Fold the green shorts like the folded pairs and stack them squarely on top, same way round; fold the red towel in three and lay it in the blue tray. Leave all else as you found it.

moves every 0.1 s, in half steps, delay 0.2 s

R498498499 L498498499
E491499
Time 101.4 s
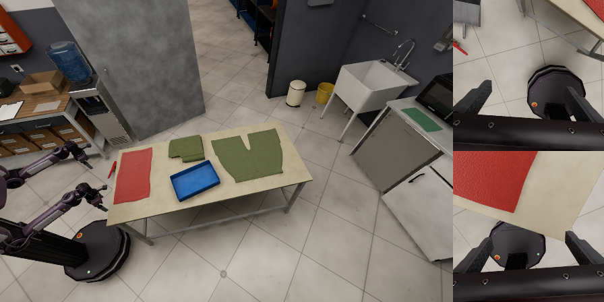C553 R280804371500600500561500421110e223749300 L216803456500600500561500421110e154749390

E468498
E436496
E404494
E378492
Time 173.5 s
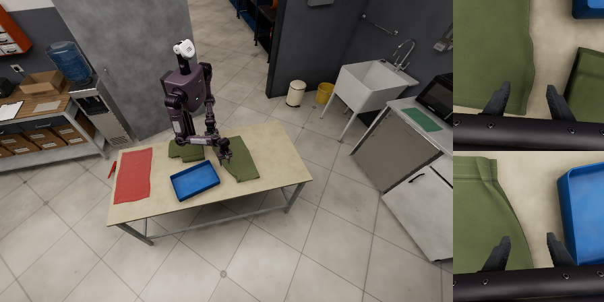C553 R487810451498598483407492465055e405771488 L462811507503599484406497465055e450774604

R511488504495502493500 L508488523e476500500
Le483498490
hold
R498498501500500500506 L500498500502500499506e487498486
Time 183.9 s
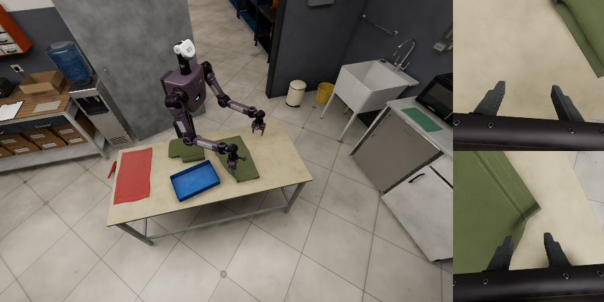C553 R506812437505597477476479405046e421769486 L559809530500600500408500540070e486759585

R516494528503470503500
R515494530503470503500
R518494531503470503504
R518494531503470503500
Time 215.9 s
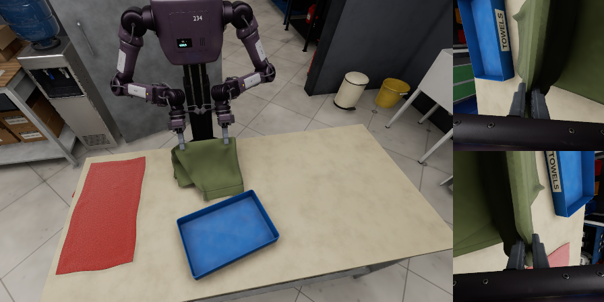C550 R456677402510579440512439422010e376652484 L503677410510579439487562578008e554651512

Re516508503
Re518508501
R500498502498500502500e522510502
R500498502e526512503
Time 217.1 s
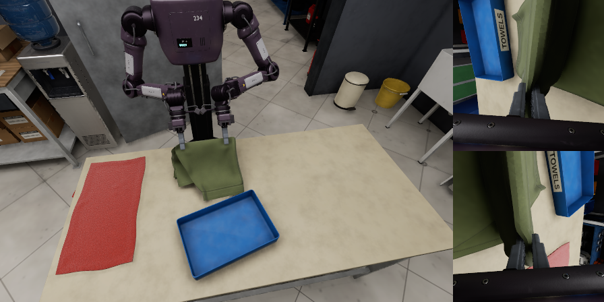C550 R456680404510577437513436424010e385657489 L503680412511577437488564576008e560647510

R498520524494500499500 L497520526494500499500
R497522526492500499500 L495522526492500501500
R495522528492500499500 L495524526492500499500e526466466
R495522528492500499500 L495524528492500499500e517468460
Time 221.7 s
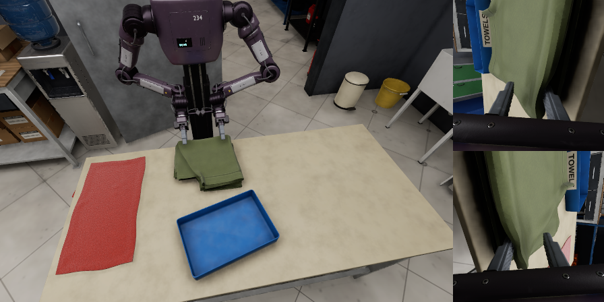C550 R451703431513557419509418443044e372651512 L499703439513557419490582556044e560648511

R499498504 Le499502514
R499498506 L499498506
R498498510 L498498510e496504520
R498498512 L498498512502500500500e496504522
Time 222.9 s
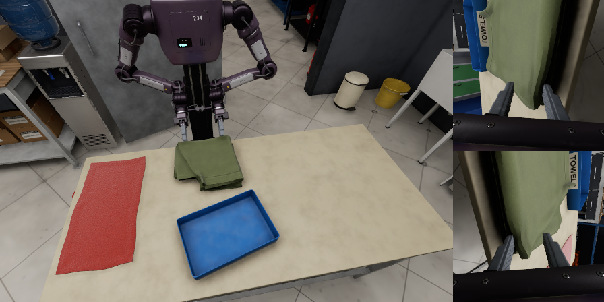C550 R450702438513558420509419442044e371650515 L497702446513559420490581558044e558650523

R494498531 L494498531e491500541
R496498520502500500500 L496498520e493500525
hold
R500500500
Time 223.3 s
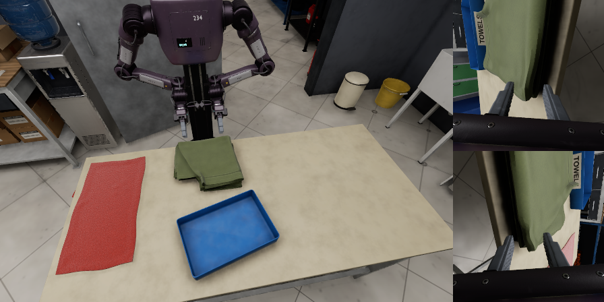C550 R449702445513560421509420441044e369648518 L496702453513560421490580559044e555650533

hold
hold
hold
L500500502
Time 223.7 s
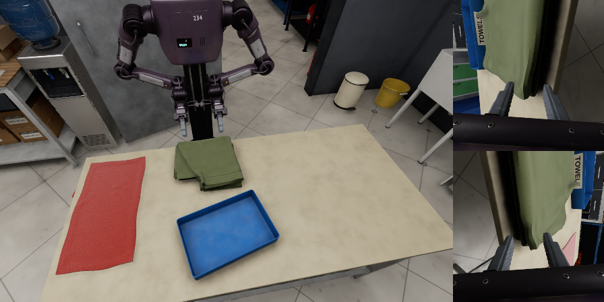C550 R449702445513560421510420440044e369648518 L496702453513560421490580559044e555650533

hold
hold
R500498502
R500490502e503490507 L500490502e500490500
R500476502e503476507 L500476502e500474500
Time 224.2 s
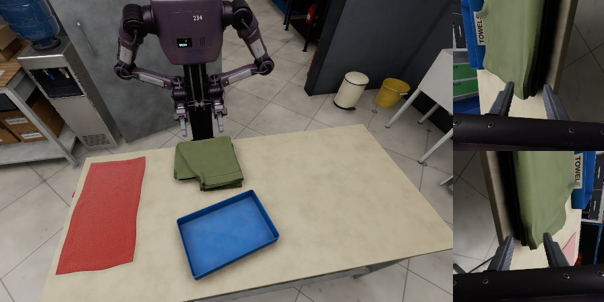C550 R449702445513560421510420440044e369648518 L496702453513560421490580559044e555650533

R500460502e502464502 L500462502e500462500
R500450502e500460502 L502450502e502458502
R500450502e500460502 L502448502e502460502
R500458502e502462500 L500458502e500462500
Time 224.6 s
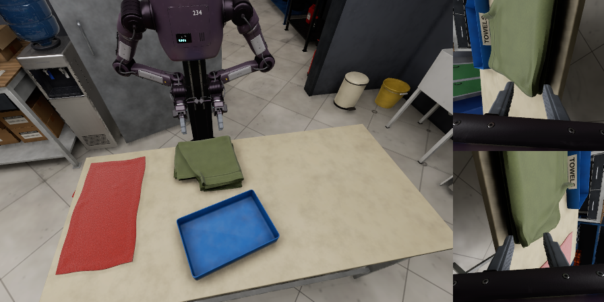C550 R449694445513560421509420440044e369641519 L496694453513560421490580559044e555643533

R500462502e502462500 L498462502e498462500
R500462502e502462500 L498462500e498460500
R500462502e500460498 L500462502e500460500
R500464502e500460498 L500464502e500460498
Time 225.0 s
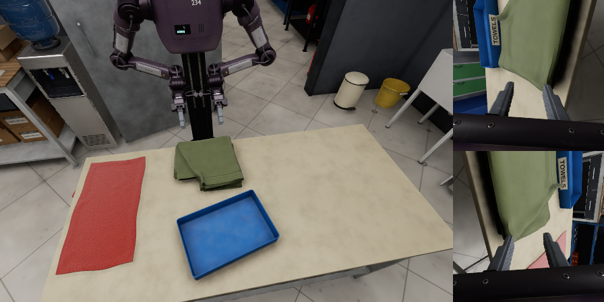C550 R449685445513560421510420440044e369632519 L496685453513560421490580559044e555635533

R498476500e502466498 L500474502e500464498
Re502484498
R500498502
hold
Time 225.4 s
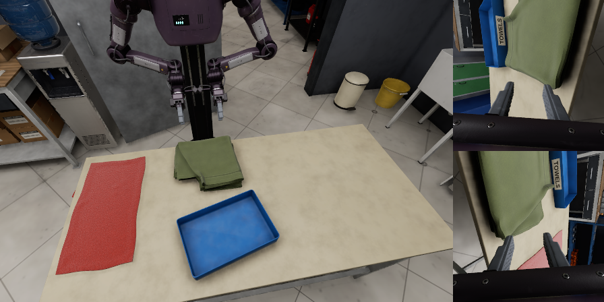C550 R449680445513560421510420440044e369626519 L496679453513560421490580559044e555628533

hold
hold
B501499499
B503492493
B507481484
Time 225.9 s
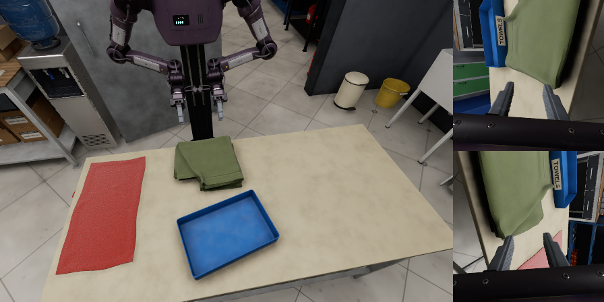C550 R449680445513560421510420441044e369626519 L496679453513560421490580559044e555628533

B511469474
L489500494502500498500 B514458466
B516450459
R494500497500500500500 B518445454
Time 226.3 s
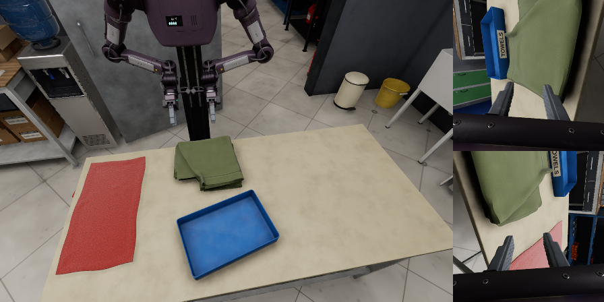C550 R436679441508560421506420440044e362626519 L483680446508560420493580559044e548628524

B518443452
R504498504 L504498504 B518443453
B517446455
B516452459
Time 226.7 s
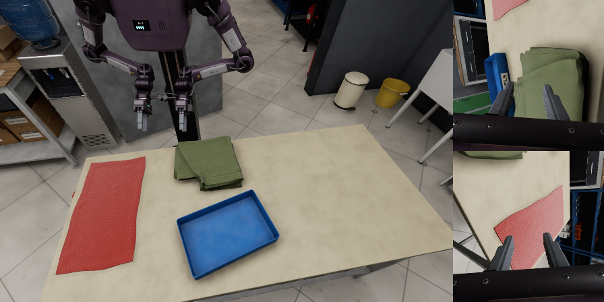C550 R394680433495560420496420440044e333626523 L442680430496560420504580560044e518628496

B513460466
B510470475
B507481484
hold
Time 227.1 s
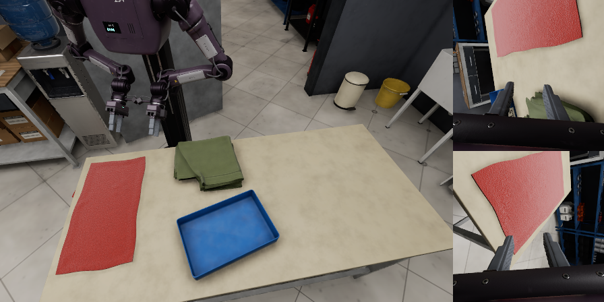C550 R366680432487560421490420441044e316626528 L414680424487560421510580560044e497628481

hold
hold
hold
hold
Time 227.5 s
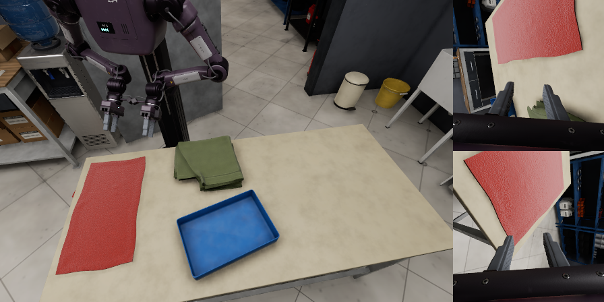C550 R366679432486560421490420441044e315626528 L413680424486560421510580559044e495628479

hold
hold
hold
hold
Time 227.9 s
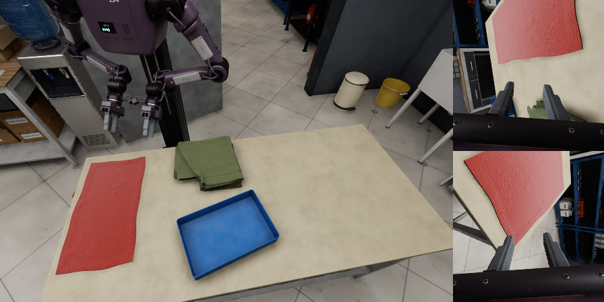C550 R365680432486560421489420441044e315626528 L412680424486560421511580559044e494628479

R498502486506498501500 L496502490506498501500e493504507
R491506469512496500500 L491506479512496500500e486508512
R485510460516494499500 L488510474516494499500e480510503
R485512458518492499500 L487512470518494499500
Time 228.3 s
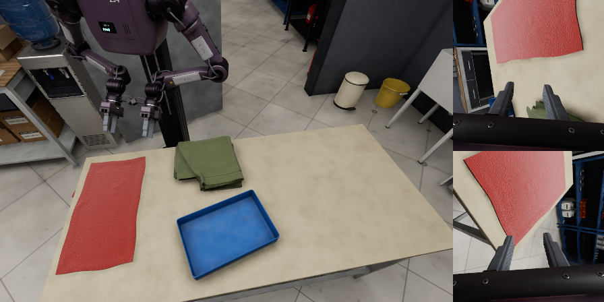C550 R364680429487564424490423437044e314627526 L411680421487564424509577563044e493629481

R485512456520492499500 L485512468520494499500
R487512456520492499500 L487512468520492499500
R486512454520492499500 L487512468520492501500
R484512450522492498500 L484512466522492500500
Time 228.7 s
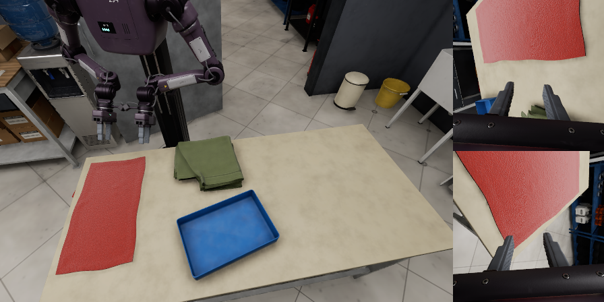C550 R361683418492574434494433426044e311628519 L408683414492575434506567574044e487632478

R483514448522492500500 L484514466522492500500
R483516448522492500500e552528485 L484516464522492500500
R483516448524492498500 L484516464522492500500
R484518452524490498500 L484516466522492500500
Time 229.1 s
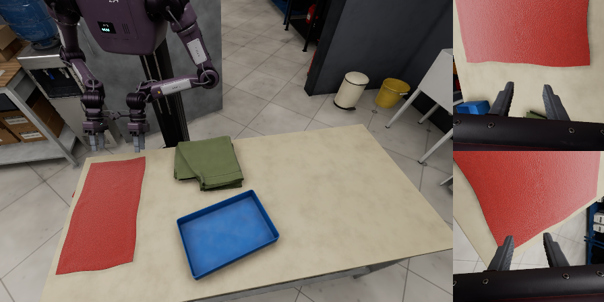C550 R357686408494583445498445417044e312630514 L405687407495584445502555584044e482634475

R484518452522490498500 L486518466522492500500
R484520454522492500500 L484520466522492500500
R487520456522492500500 L485520468522494500500
R487520456520492499500 L485520470520494501503
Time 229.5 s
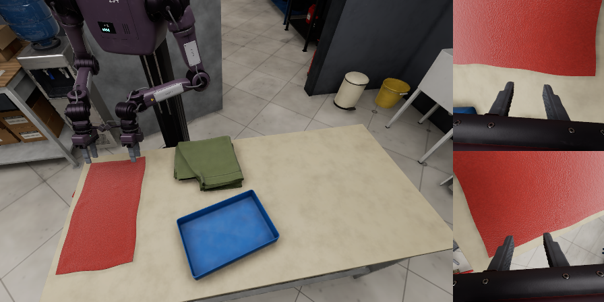C550 R353692395498593463504463407044e332638503 L401692397499593463496537593044e466638475

R487520460518494499500 L488520474518494499500
R488520463518494501500 L488520476518494499500
R491520467516494501500 L491522479516494501500
R491520471514496500500 L491522481514494502503
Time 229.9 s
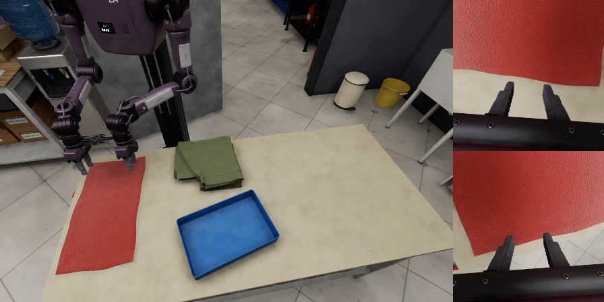C550 R350696386501597476508476403044e339638491 L398696391501597476492524597044e456638472

R492522477512496500500 L492520485512496500500
R495518483510496500500 L494518489510496500500
R497510492506498501500 L497512494506498501500
Le502498489
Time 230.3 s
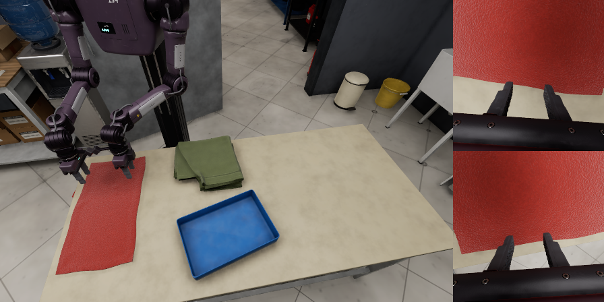C550 R348701380501599487512487402044e341635477 L396701387501599487488513598047e446637467

hold
R501498504500500500503 Le513500492
R500506498502500500500 L502506498502500500500
R499516492506498501500 L499516494506498501500
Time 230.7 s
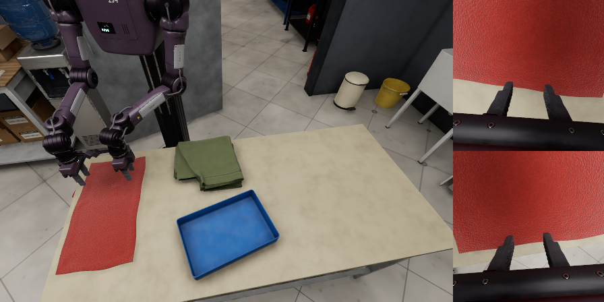C550 R347702379501599489513489401044e341634474 L395702386501599489487511599047e446636466

R497522492506498501500 L497520494509498503500
R497522494506500501500 L497520494506498501500
R500520498506500501500 L498522498504500501500
R500518500504498501500 L500522502504500501500
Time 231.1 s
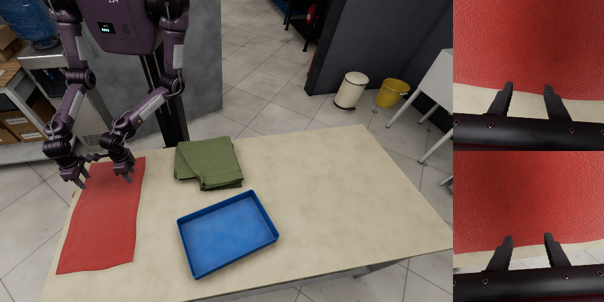C550 R347707378501600494513494401047e341633470 L395706385501600494486506599047e443636464

R500520502504498501500 L502520500504498501500
R500520502 L500520500504498501500
R500520500502500500500 L500520500e495494483
R500520500502500500500 L500518500502500500500e499496482
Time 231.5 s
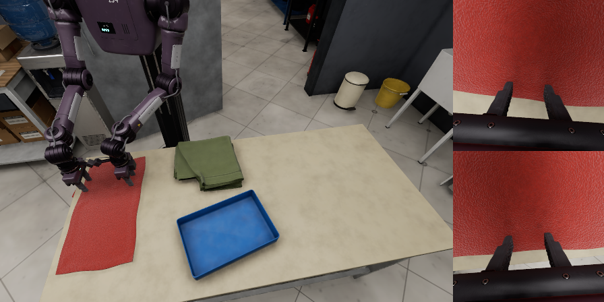C550 R347711377500600498514498401047e340630465 L395711384500600498485502599047e440634461

R500516500502500500500 L502518502e495496485
R500516502 L502516502e496494487
R501514504500500502500 L502514502e497494484
R501512504 L502514502e497496484
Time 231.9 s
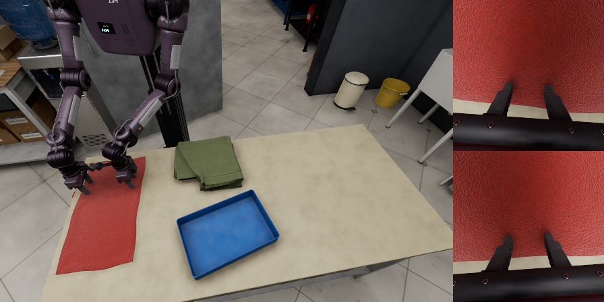C550 R346717377500600499514499401047e340628461 L394717384500600499485501599047e440634459

R501508504500500500497 L500508502502500500497e496496488
L502508502
hold
R501508504502500500496
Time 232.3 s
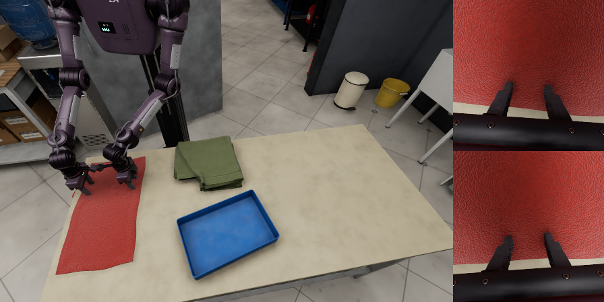C550 R346718377500600499514499401047e340628460 L394718384500600500485500599046e439633457

hold
R501506504500500500503
hold
hold
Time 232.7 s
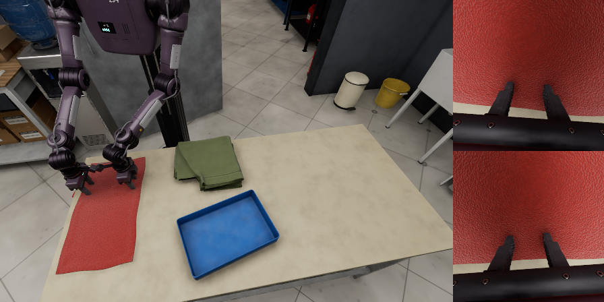C550 R346718377500600499514500401043e341627459 L394718384500600500485500599044e439633457

R501506504500500500494 L501506504500500500493
R501504504500500500490 L501506504500500500490
hold
hold
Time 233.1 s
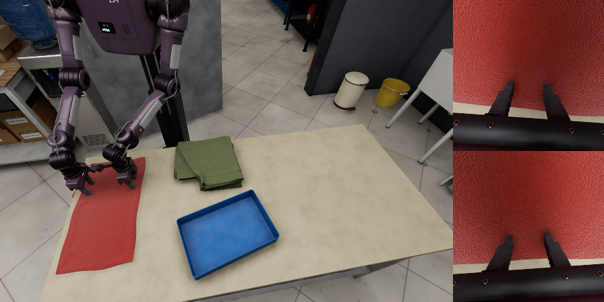C550 R346718376499600499514499401046e341627460 L394717384500600500485500599044e439633457

hold
L503506504
L503506504500500500497
L503506504500500500490
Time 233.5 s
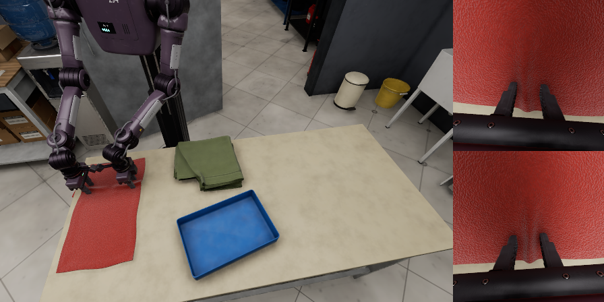C550 R346718376499600499514499401033e341628460 L394717384500600500485500599034e439633457

hold
L503506506500500500509
hold
hold
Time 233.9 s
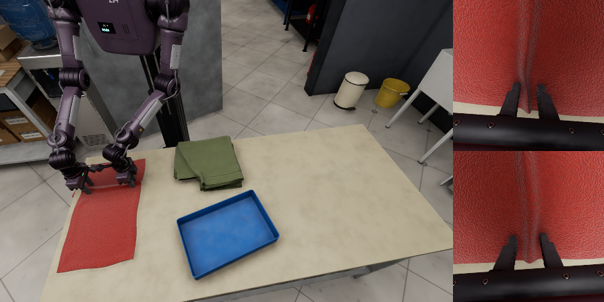C550 R346718376500600499514499401033e341628460 L394717384500600500485500599024e440633457

hold
hold
hold
R501504504502500500493 L503506506502500500494
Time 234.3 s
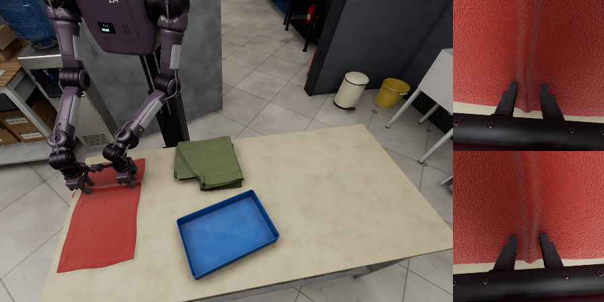C550 R346718376500600499514499401033e341628460 L394717384500600499485501599033e440633457

hold
hold
R501504506500500500504
hold
hold
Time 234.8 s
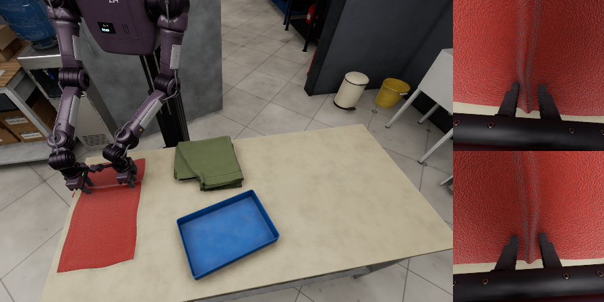C550 R347717376500600500514500401027e341627460 L394717384500600500485500599028e440633457

R499504506500500500496 L503506504500500500495
hold
hold
hold
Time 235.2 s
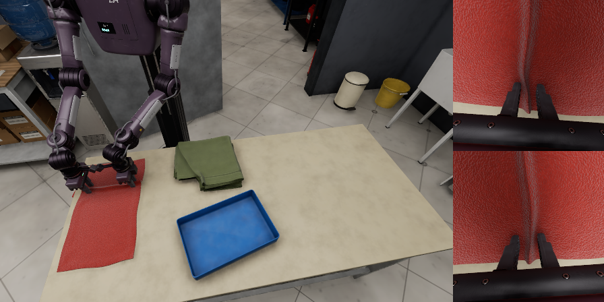C550 R347717376500600499514499401027e341628460 L394717384500600500485500599023e440633457

R501504504502500500494 L503506506500500500494
hold
hold
R501504504500500500495 L503506504502500500495
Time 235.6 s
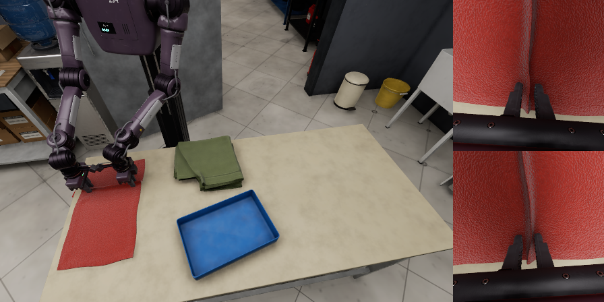C550 R347717376500600500514500401017e341627460 L394717384499600499485501599017e440633457

hold
hold
R499504506500500500494 L503506506500500500494
R499504506500500500494 L503506506500500500494
